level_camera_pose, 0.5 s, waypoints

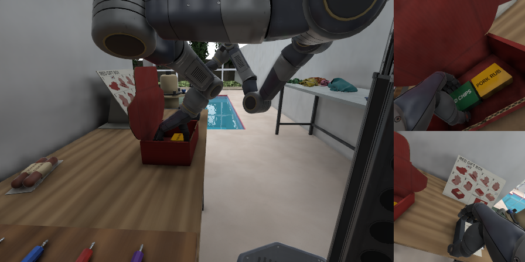R 20 109 975, -13 97 -19, -97 -9 22, 71, tips 15 4 124, 21 90 125, 4 89 125, -13 90 122, -27 90 109. L -81 260 606, 0 100 0, 100 0 -10, 58, tips 15 -8 125, 21 -81 125, 4 -81 126, -13 -81 122, -27 -79 109. Base. Camera 1064, 0 32 95, 100 1 0
R505527494487597481403491522071t500500500i500500500m500500500r500500500l500500500 L480565402500600500600500490058t500500500i500500500m500500500r500500500l500500500 B500500500

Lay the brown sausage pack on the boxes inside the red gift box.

Rl500502500 L483531402500600500600500490080t500509500i500487500m500487500r500486500l499485498
